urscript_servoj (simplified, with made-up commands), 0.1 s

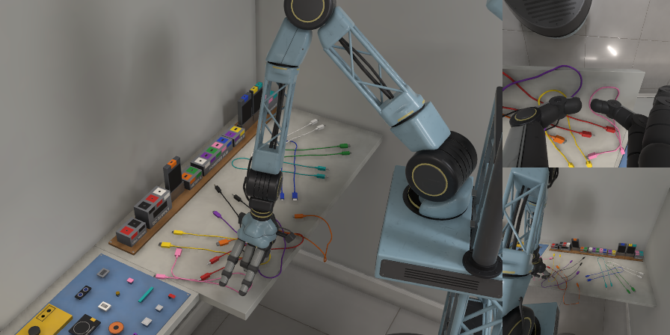R joints 21 44 32 136 -89 17 16, 505 90 866, 7 9 -99, 26 96 10, 13, tips 0 -19 158, 30 122 159, 0 17 160, -30 124 157. Torso joints 592. Base. Camera 116 1435 2290, 22 -76 -61, -96 -27 -2
servoj([0.3580, 0.7709, 0.5655, 2.3729, -1.5483, 0.3004, 0.2843])
rq_move(233)
set_thumb([0.000, -0.019, 0.158])
set_index([0.030, 0.122, 0.159])
set_middle([0.000, 0.017, 0.160])
set_ring([-0.030, 0.124, 0.157])
set_torso([0.592])
set_base([0.000, 0.000, 0.0000])

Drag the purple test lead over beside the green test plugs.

servoj([0.3547, 0.7741, 0.5612, 2.3751, -1.5677, 0.2985, 0.3037])
rq_move(232)
set_thumb([0.000, -0.020, 0.158])
set_index([0.030, 0.125, 0.156])
set_ring([-0.030, 0.124, 0.158])
